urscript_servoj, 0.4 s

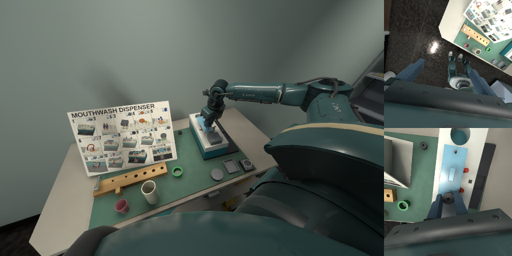R joints 82 75 -92 102 -101 71 -155, 464 -411 195, 21 -3 -98, 6 -100 4, 27. L joints -16 146 43 76 142 -110 26, 393 278 620, 0 0 -100, 0 -100 0, 110. Torso joints 486. Base. Head -35 42. Camera 98 -48 620, 61 -43 -67, -57 -82 0
servoj([1.4348, 1.3077, -1.6067, 1.7797, -1.7684, 1.2459, -2.7020]) # right
rq_move(193) # right
servoj([-0.2853, 2.5529, 0.7478, 1.3318, 2.4732, -1.9173, 0.4601]) # left
rq_move(0) # left
set_torso([0.486])
set_base([0.000, 0.000, 0.0000])
set_head([-0.6111, 0.7327])

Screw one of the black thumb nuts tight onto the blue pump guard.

servoj([1.4336, 1.3076, -1.6061, 1.7849, -1.7768, 1.2474, -2.8428]) # right
rq_move(255) # right
set_base([0.000, 0.000, 0.0001])
set_head([-0.6098, 0.7323])
